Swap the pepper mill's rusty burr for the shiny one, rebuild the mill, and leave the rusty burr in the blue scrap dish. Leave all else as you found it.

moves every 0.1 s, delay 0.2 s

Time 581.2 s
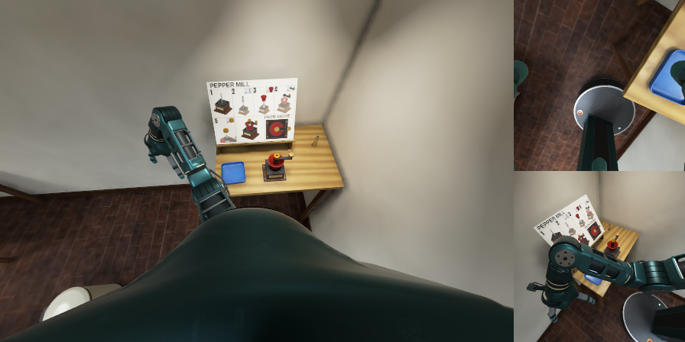C559 R414649353499600501600501501148t500416653i573542653m427542653e464620302

hold
R500497500
R500490500e500491500
R500482500e500482500
R500477500e500477500
R500480500e500479499
R500486500e501485499
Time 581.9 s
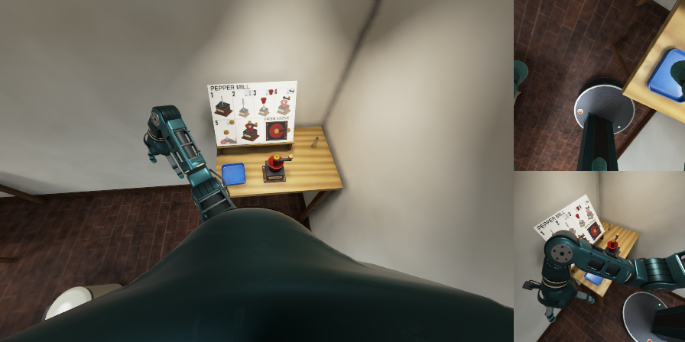C559 R414648353499600501600501501148t500416653i573542653m427542653e464621302

hold
hold
hold
hold
hold
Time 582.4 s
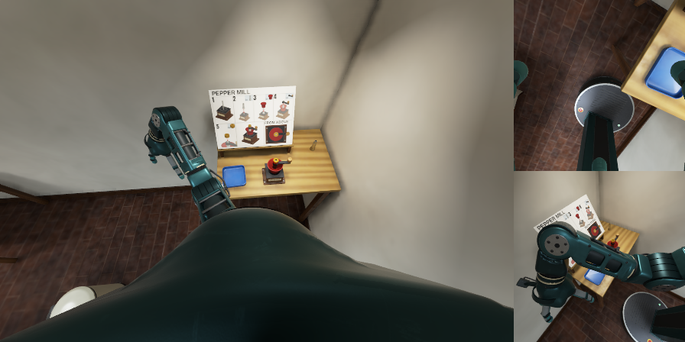C559 R414649353499600501600501501148t500416653i573542653m427542653e464620302

R501501489503496503500t500504500i496498500m504498500
R501504477506491507500t500510500i492495500m508495500
R501506468508488509500t500512500i490494500m510494500
R501505466508487510500t500510500i491495500m509495500
R502506465509488511500t500507500i491495500m509495500
R501507465509488511500t500505500i491495500m509495500
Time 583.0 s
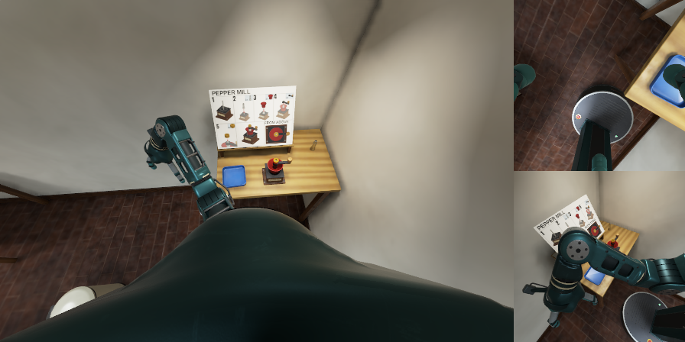C559 R414650345490599508599509512133t500425653i565538653m435538653e468628295

R501507464509489511500t500505500i491495500m509495500
R501507464509489511500t500506500i491495500m509495500
R501507463509490512500t500507500i490494500m510494500
R501507462510490513500t500508500i490494500m510494500
R501508461510491513500t500508500i490494500m510494500
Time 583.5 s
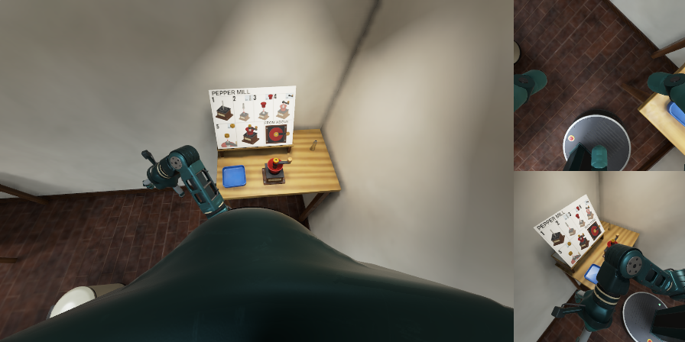C559 R414653327468593520591523535107t500435653i552530653m448530653e479641276

R501508460510492513500t500508500i490494500m510494500
R501508459511493513500t500508500i490494500m510494500
R501509458511494514500t500508500i489494500m511494500
R501508460510495513500t500510500i489494500m511494500
R501507466508497511500t500512500i489494500m511494500
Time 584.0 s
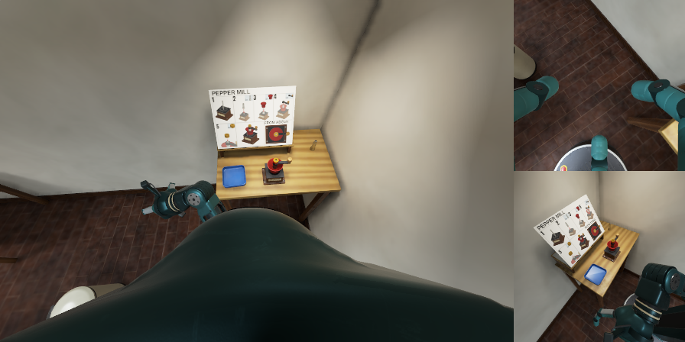C559 R413657305443576531576535555073t500448653i536521653m464521653e499647247

R501504480505498506500t500512500i495497500m505497500
Rt500513500i495497500m505497500
Rt500513500
Rt500505498i491495497m509495497
Rt500518492i476486487m524486487
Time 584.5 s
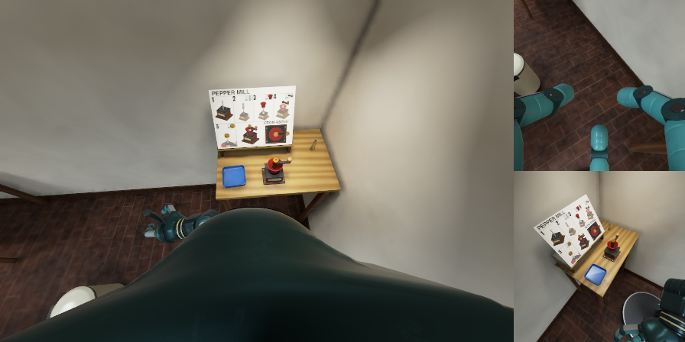C559 R413659294432564536569538562046t500464653i525515653m475515653e508646238

Rt500504499i497498499m503498499
Rt500500502i507504503m493504503 B500500498
B500500493
B500500485
B500500476
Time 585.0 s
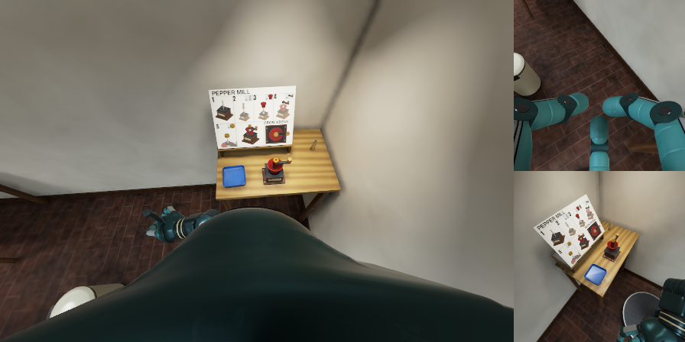C559 R413659294432565536569538562022t500477651i515509650m485509650e508646238

B500500468
R501500500 B500500461
B500500454
B500500447
B500500441
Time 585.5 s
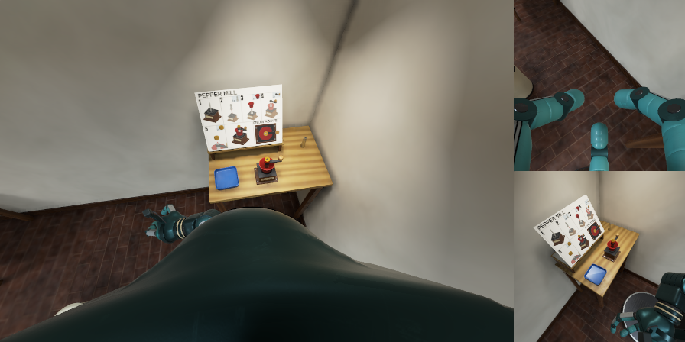C559 R413659294433565536569538562036t500474653i523513653m477513653e508646238

R500500501 B500500435
B500500430
B500500425
B500500421
B500500418
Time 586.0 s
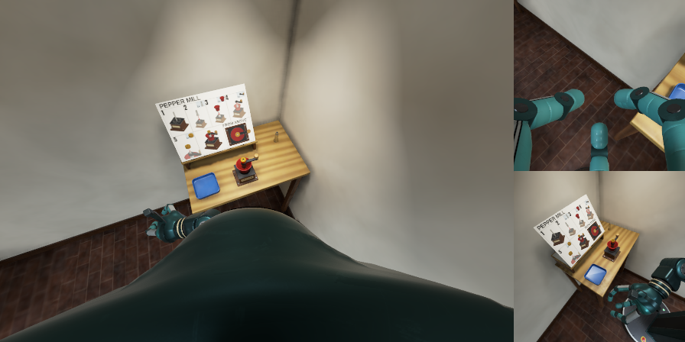C559 R413659294433565536569538562036t500474653i523513653m477513653e508646238

B500500415
B500500413
B500500412
R501500500 B500500412
B500500413
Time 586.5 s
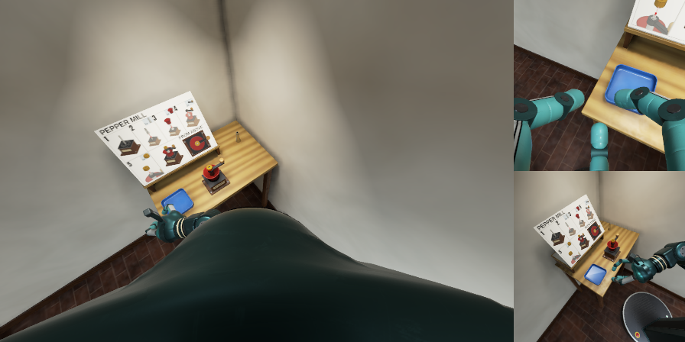C559 R413659294432565535569538562036t500474653i523513653m477513653e508646238

B500500414
B500500417
B500500419
B500500423
B500500427
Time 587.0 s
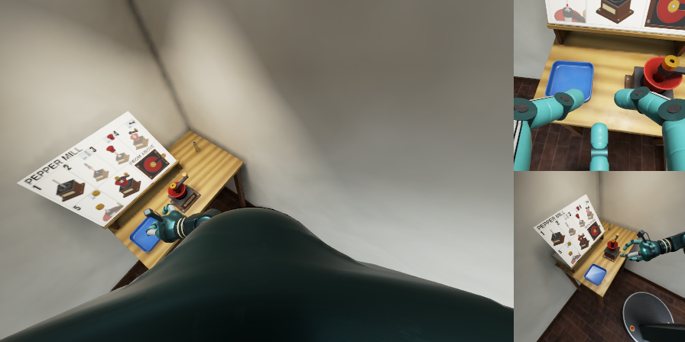C559 R414659294432565535569538562036t500474653i523513653m477513653e508646238

B500500432
B500500438
R499500500 B500500444
B500500451
B500500457
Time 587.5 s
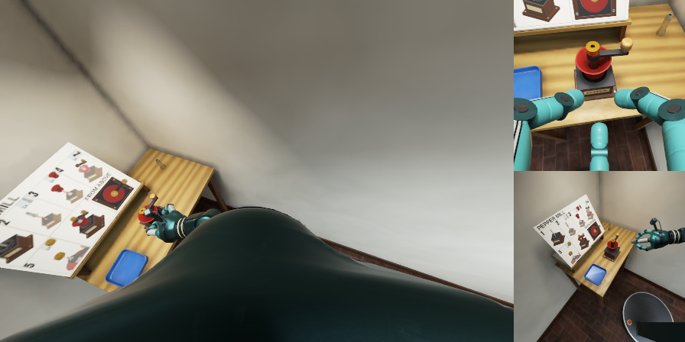C559 R414659294432565535569538562036t500474653i523513653m477513653e508646238

R500500499 B500500465
B500500473
B500500481
B500500489
R499500499 B503500496
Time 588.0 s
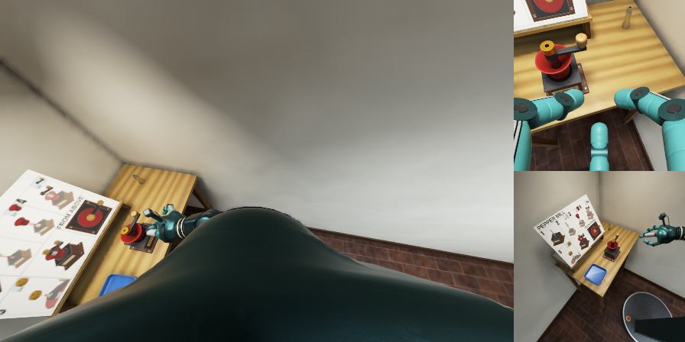C559 R413659294432565536569538562036t500474653i523513653m477513653e508646238

B514500500
B530500501
B543500500
B549500500
B545500500
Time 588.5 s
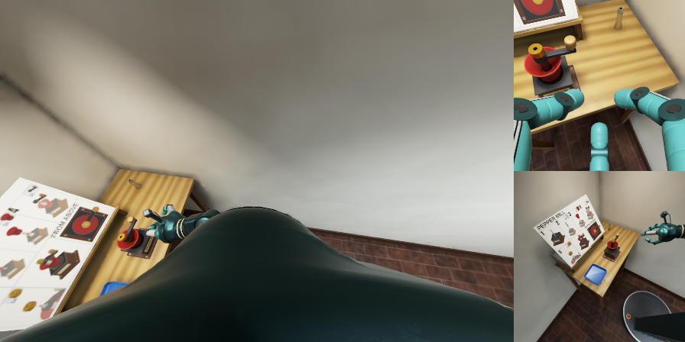C559 R413658295433564536569537562036t500474653i523513653m477513653e508646243

B533500501
hold
B503500505
B498500513
B499500525
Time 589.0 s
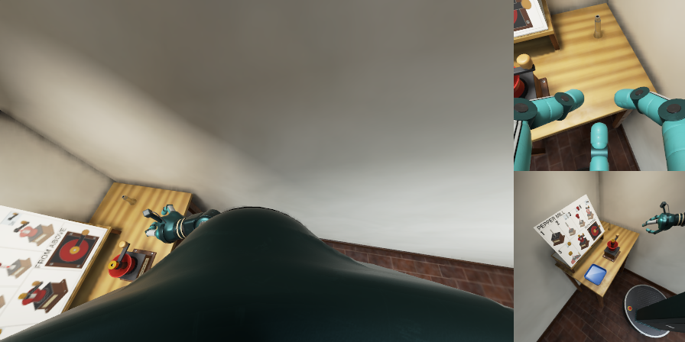C560 R413659292432565535569539561036t500474653i523513653m477513653e509645234

B500500535
B501500545
R499501503 B501500553
B500500561
B500500568
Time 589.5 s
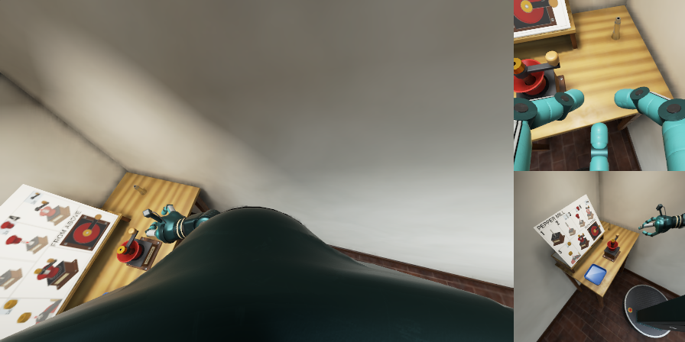C559 R413659293432565536569538562036t500474653i523513653m477513653e508646237

R500499497 B500500574
B501500578
B501500582
R500500501 B501500584
B500500585
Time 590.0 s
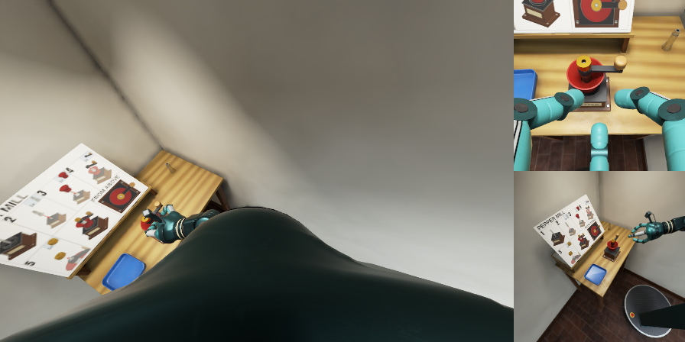C559 R413659294433565536569538562036t500474653i523513653m477513653e509646239

R499500498 B500500584
B501500583
B501500580
B501500575
B500500569
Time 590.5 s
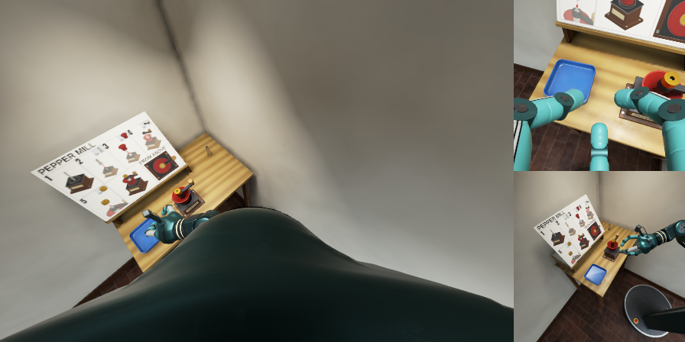C559 R413659293433565536569538562036t500474653i523513653m477513653e509646238

B500500563
R500500500 B500500556
B501500547
B500500537
R501500501 B500500528
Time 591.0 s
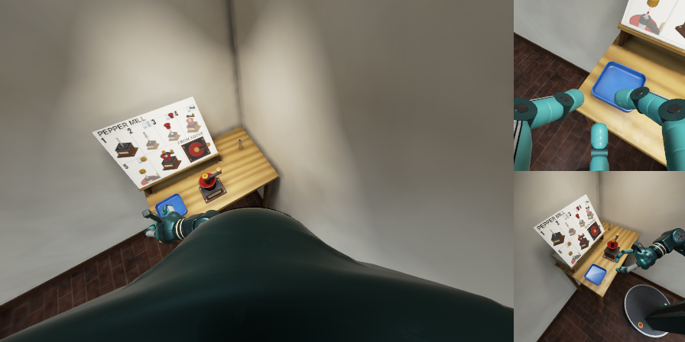C559 R413659293433565536569538562036t500474653i523513653m477513653e509646238

R501500501500500501500 B500500518
hold
R501500500
hold
hold
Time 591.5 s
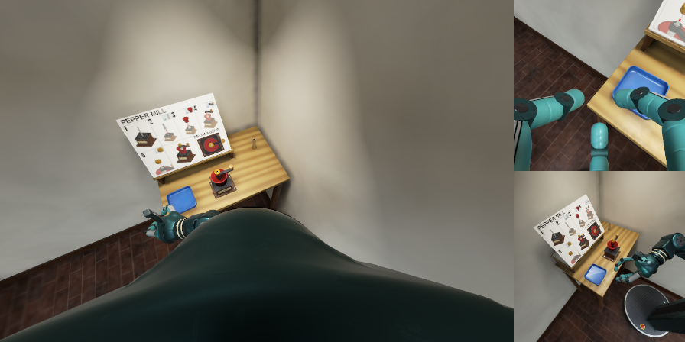C559 R413659293432564536569538562036t500474653i523513653m477513653e509646238

hold
R507501511497504499500
R514501522494509497500
R519501530491512495500
R520502532490514494500
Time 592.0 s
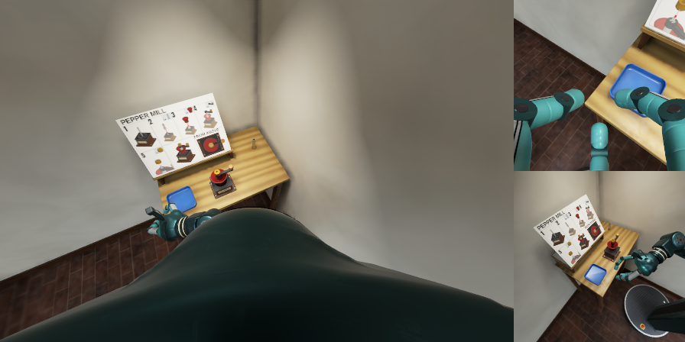C559 R415659296434566536571539558036t500474653i523513653m477513653e508646238

R519502531489516494500
R518502529489516494500
R517501527489516494500
R516501526489516494500
R516501525489516494500
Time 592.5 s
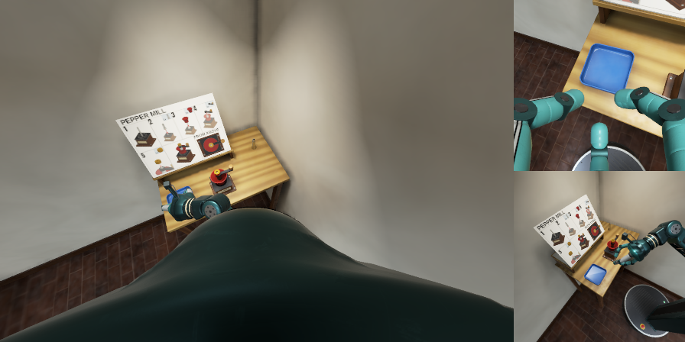C559 R426660312451579537587540530036t500474653i523513653m477513653e502647242

R516501525489516494500
R515501525489516494500
R515501525489515494500
R515502525489515494500
R515502526489516494500
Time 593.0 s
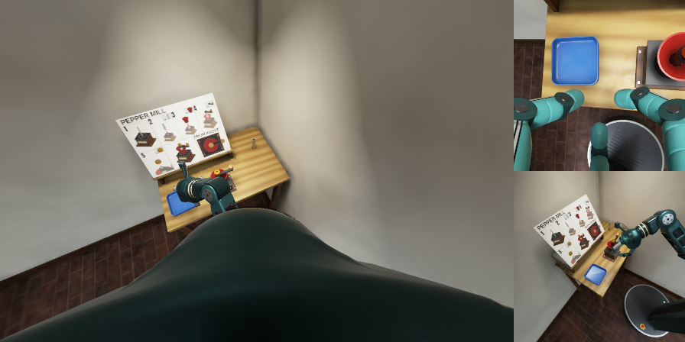C559 R435661326471591530594533493036t500474653i523513653m477513653e494647256

R516502526489516493500
R517501527489516493500
R517501528489515494500
R517502529490515494500
R519502531490515494500
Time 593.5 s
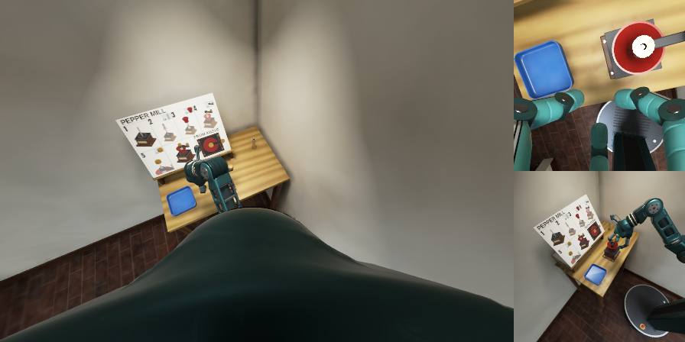C559 R444663339488598516591518462036t500474653i523513653m477513653e489644271

R521502532490515494500
R519502530491513495500
R516502525493510496500
R509500515
R504499505499502499500
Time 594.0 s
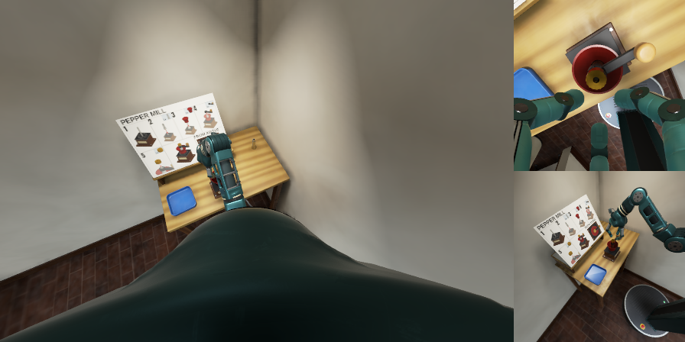C559 R453664353498600502580502441036t500474653i523513653m477513653e486639284

hold
hold
hold
hold
R496507501501507500500
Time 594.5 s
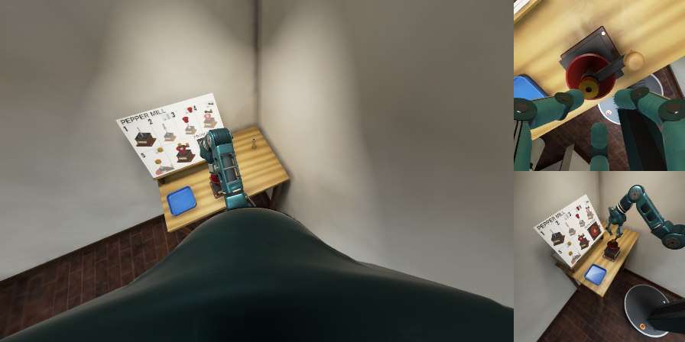C559 R455664355500600500578500438036t500474653i523513653m477513653e486637289

R493513501501515500500
R492516500500519500500
R493515500500519500500
R495518500501515500500
R497521500501510500500
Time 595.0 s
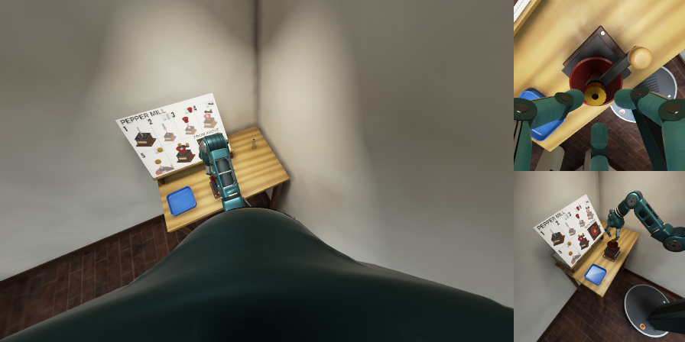C559 R453669356500600500564500423036t500474653i523513653m477513653e485638286

R499521500500505499500
R500516500
R500509500
hold
hold
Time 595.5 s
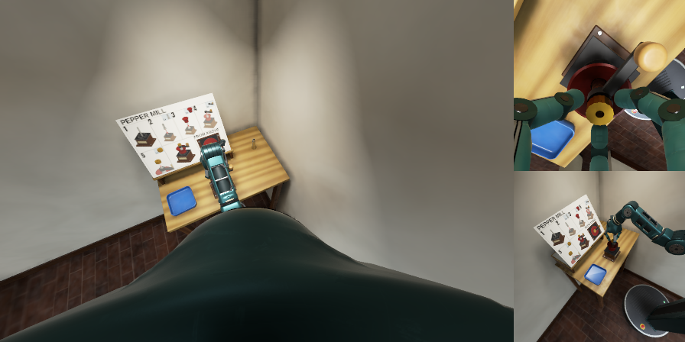C559 R452678356501600500554500416036t500474653i523513653m477513653e484639282

hold
Rt500505500i495497500m505497500
hold
Rt500505500
Rt500505500i495497500m505497500
Rt500505500i495497500m505497500
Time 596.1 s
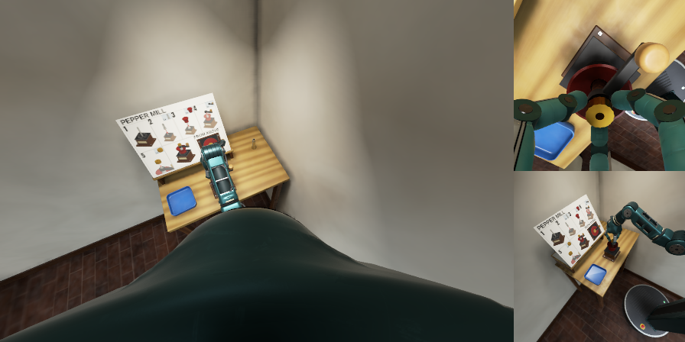C559 R452678356501600500554500416027t500478653i519511653m481511653e484640282

Rt500503500i499500500m501500500
Rt500513493i483490490m517490490
Rt500526484i468482475m532481475
Rt500534476i459476462m541476462
hold
R501498500500498501500t500527483i464479471m535480472
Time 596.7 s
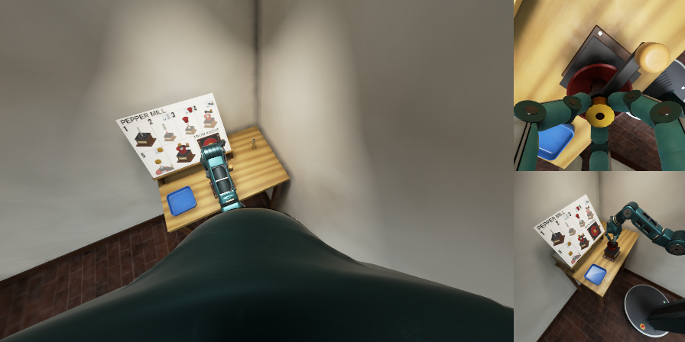C559 R452679356501600500554500416020t500482652i516509652m484509652e484640282

R502498499500493501500t500522487i469482477m530483478
R502497499500480501500t500524486i467481475m532482476
R502498499500464500500t500527483i464479470m535480471
R502498500500452500500t500530480i461478465m538478467
R502498500500447500500t500532479i460477463m539478465
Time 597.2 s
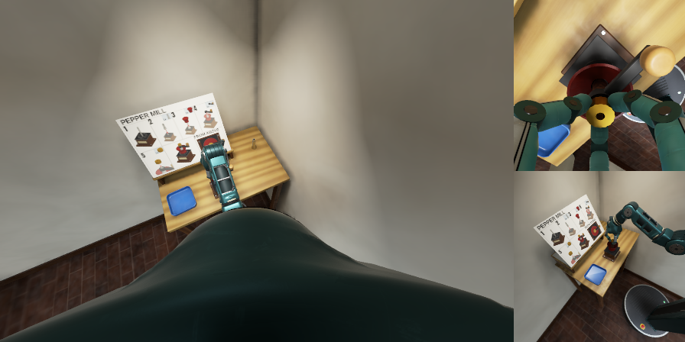C559 R452679355500600500564500423020t500483651i516509652m484509652e486640282

R503497500500447501500m539478465
R503497500500447501500m539478465
R503498501500447501500
R502497501500447500500
R502497501499458500500
